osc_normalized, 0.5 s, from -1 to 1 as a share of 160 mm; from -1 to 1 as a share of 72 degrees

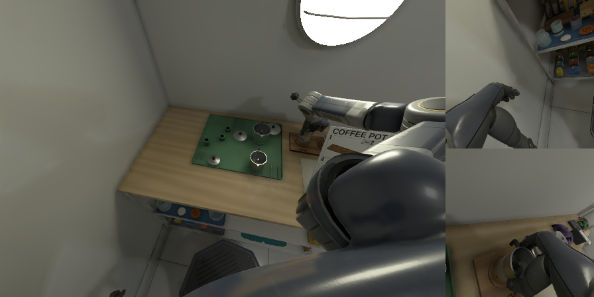R 416 -633 892, 0 -1 -100, 3 -100 1, 47, tips 16 13 124, 24 75 125, 7 74 125, -10 43 56, -22 42 51. L 140 362 602, 0 0 -100, -100 -10 0, 96, tips 15 12 123, 21 -106 124, 4 -106 125, -13 -107 122, -28 -104 102. Base. Camera 98 -32 1460, 55 -25 -80, -41 -91 0

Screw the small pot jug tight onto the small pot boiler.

[-0.005, 0.005, -0.018, 0.000, -0.001, -0.401, 0.34, 0.000, 0.000, 0.000, 0.000, 0.000, 0.000, 0.000, 0.000, 0.000, 0.000, 0.000, 0.000, 0.000, 0.000, 0.000, 0.000, 0.002, -0.001, 0.000, 0.000, 0.000, -1.00, 0.000, 0.000, 0.000, 0.000, 0.000, 0.000, 0.000, 0.000, 0.000, 0.000, 0.000, 0.000, 0.000, 0.000, 0.000, 0.000, 0.000, 0.000]
